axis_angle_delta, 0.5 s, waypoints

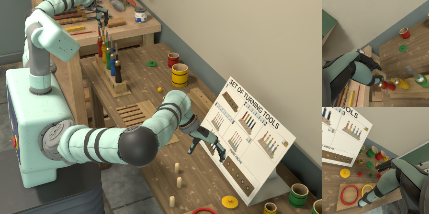R 463 -322 265, 0 0 -100, 78 -63 0, 81, tips 13 -10 103, 18 89 104, 3 90 105. L 457 719 268, 0 0 -100, -89 -46 0, 11, tips 13 -28 105, 20 -50 106, 5 -51 105. Base. Camera -58 -1162 1146, 33 74 -58, 91 -40 0

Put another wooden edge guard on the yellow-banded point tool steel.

right position: 0.0 0.0 0.0; rotation: 0.99 -0.17 0.01 0.1; thumb: 0.0 0.0 0.0
left position: 0.0 0.0 -0.6; gripper: 1.3; thumb: 0.0 0.1 0.0; index: 0.0 -0.2 0.0; middle: 0.0 -0.1 0.0
